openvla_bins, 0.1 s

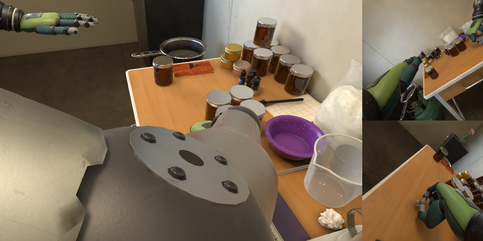R 47 92 598, 0 74 67, -29 -65 70, 0, tips 17 37 107, 20 52 108, 6 45 63, -10 43 56, -22 41 51. L -315 -211 707, 48 55 68, -84 51 19, 30, tips 56 -104 74, 26 -143 97, 4 -153 102, -18 -144 97, -39 -120 88. Camera 1181, 1 -73 -68

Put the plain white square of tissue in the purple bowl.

128 128 128 128 128 128 0 128 128 128 128 128 128 128 128 128 128 128 128 128 128 128 128 128 128 128 128 128 78 128 128 128 128 128 128 128 128 128 128 128 128 128 128 128
